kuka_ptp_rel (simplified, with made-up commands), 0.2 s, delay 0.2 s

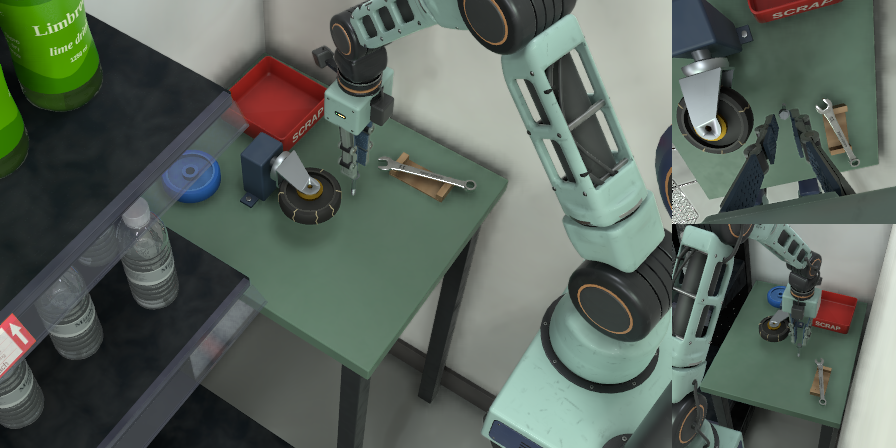R joints 9 34 -9 107 7 39 -22, 487 -132 93, 0 0 -100, 0 -100 0, 21. Torso joints 418. Camera 5 673 1287, 30 -47 -83, -83 -56 2

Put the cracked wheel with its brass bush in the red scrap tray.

PTP_REL {A1 -2.06, A2 -0.90, A3 0.03, A4 -0.50, A5 -0.29, A6 1.31, A7 2.33}
GRIP(60.7)
